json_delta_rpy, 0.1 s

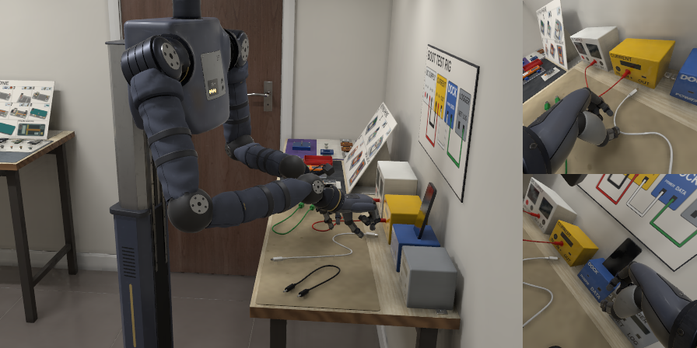R 525 23 113, 31 26 -91, 70 59 40, 10, tips 15 29 124, 15 65 126, 6 43 74, -10 40 66, -21 39 59. L 412 187 52, 34 -10 -94, -30 -96 -1, 12, tips 15 -28 124, 15 -66 126, 6 -43 71, -10 -40 64, -21 -38 58. Base. Camera 685 -1323 685, -30 90 -30, 95 32 1

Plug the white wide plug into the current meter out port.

{"left": {"position": {"x": 0.0, "y": 0.3, "z": 0.9}, "grip": 0.14}}
